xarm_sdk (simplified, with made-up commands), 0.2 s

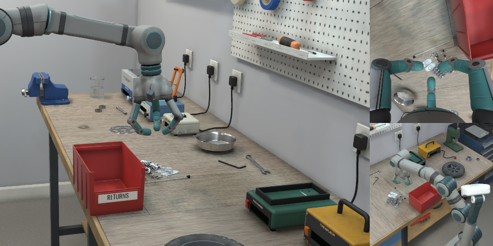R 703 -1 151, 11 -5 -99, -64 76 -11, 38, tips 0 -31 162, 24 14 161, -25 14 161. Camera 212 -1540 636, 34 90 -27, 94 -34 5
arm.set_servo_cartesian([703.1, -1.4, 150.6, -173.7, 2.7, -139.5])
arm.set_gripper_position(177)
arm.move_thumb(0.0, -30.8, 161.6)
arm.move_index(24.3, 13.8, 160.7)
arm.move_middle(-24.5, 13.9, 161.0)

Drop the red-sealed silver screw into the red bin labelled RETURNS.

arm.set_servo_cartesian([718.1, 1.0, 117.4, -172.7, 2.8, -136.5])
arm.set_gripper_position(124)
arm.move_thumb(0.0, -29.9, 162.6)
arm.move_index(15.3, 8.8, 154.7)
arm.move_middle(-14.5, 7.9, 154.9)
